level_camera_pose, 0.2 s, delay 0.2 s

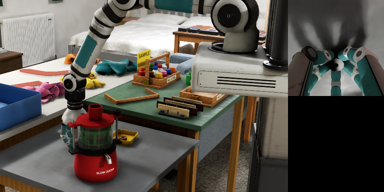R -249 695 1536, 0 100 0, -98 0 19, 21, tips 0 -19 146, 18 -6 146, 11 15 147, -11 15 146, -18 -6 147. Base. Camera 712, 1 31 95, 100 -3 0
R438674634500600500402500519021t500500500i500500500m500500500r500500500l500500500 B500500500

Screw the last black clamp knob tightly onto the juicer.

R438663632500600500400500501005t500519488i473509480m482476479r517476480l527509479
